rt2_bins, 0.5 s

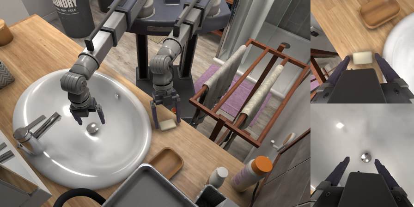R 625 -389 1, 0 0 -100, 0 -100 0, 80. L 659 -84 27, 43 11 -89, 25 -97 0, 80. Camera 1072 -168 747, -57 5 -82, 6 100 1

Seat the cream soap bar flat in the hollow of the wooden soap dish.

0 128 128 126 128 128 128 0 128 128 124 128 128 128 0
